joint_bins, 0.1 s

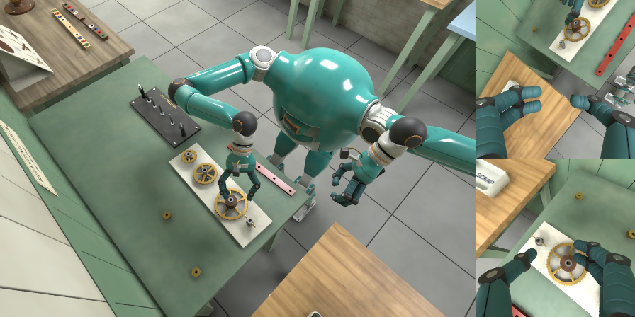R joints 111 50 -56 116 -111 87 -30, 527 6 148, 50 29 -82, 49 -87 -1, 56, tips 0 -37 145, 12 35 147, -12 35 147. L joints 30 113 42 129 -64 80 -96, 393 237 262, 49 -23 -84, -83 -44 -36, 38, tips 0 28 130, 12 -27 130, -12 -27 130. Torso joints 380. Base. Camera 791 226 956, -39 -32 -86, -63 78 0

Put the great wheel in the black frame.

128 128 128 128 128 128 128 114 128 128 128 128 128 128 128 128 128 128 129 128 128 128 127 128 77 128 128 128 128 128 128 128 128 128 128 126 139 120
